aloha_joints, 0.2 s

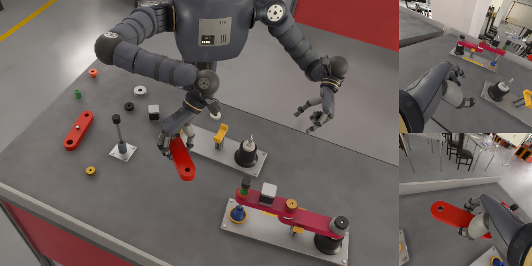R joints 108 30 -101 91 68 -106 140, 622 -209 176, 31 5 -95, 18 -98 0, 41, tips 15 19 124, 24 74 125, 7 75 125, -10 42 56, -22 42 51. L joints 22 40 4 119 65 -77 54, 530 227 142, 14 -75 -65, -98 -17 0, 40, tips 15 -9 124, 15 -84 126, 6 -43 74, -10 -40 66, -21 -39 59. Torso joints 593. Base. Camera 1294 -315 1077, -63 15 -77, 18 98 5
[0.381, 0.696, 0.063, 2.084, 1.130, -1.338, 0.936, 0.42, 0.015, -0.009, 0.124, 0.015, -0.084, 0.126, 0.006, -0.043, 0.074, -0.010, -0.040, 0.066, -0.021, -0.039, 0.059, 1.882, 0.529, -1.756, 1.586, 1.182, -1.841, 2.447, 0.42, 0.015, 0.019, 0.124, 0.024, 0.074, 0.125, 0.007, 0.075, 0.125, -0.010, 0.042, 0.056, -0.022, 0.042, 0.051, 0.593, 0.000, 0.000, 0.000]

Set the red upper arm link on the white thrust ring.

[0.381, 0.696, 0.064, 2.086, 1.130, -1.339, 0.937, 0.42, 0.015, -0.009, 0.124, 0.015, -0.084, 0.126, 0.006, -0.044, 0.073, -0.010, -0.040, 0.066, -0.021, -0.040, 0.059, 1.949, 0.506, -1.774, 1.694, 1.242, -1.797, 2.431, 0.27, 0.021, 0.060, 0.108, 0.022, 0.052, 0.119, 0.006, 0.054, 0.118, -0.010, 0.042, 0.056, -0.021, 0.041, 0.052, 0.593, 0.000, 0.000, 0.000]
